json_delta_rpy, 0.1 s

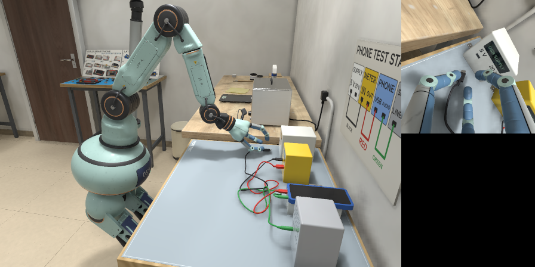R 527 69 47, 81 23 -53, 42 -87 26, 32, tips 0 -24 147, 21 12 146, -21 12 147. Base. Camera 510 -935 489, -21 90 -38, 97 22 -2

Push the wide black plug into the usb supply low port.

{"arm": {"position": {"x": 4.1, "y": 0.4, "z": -4.1}, "rotation": {"roll": 1.1, "pitch": 0.2, "yaw": 0.3}}}
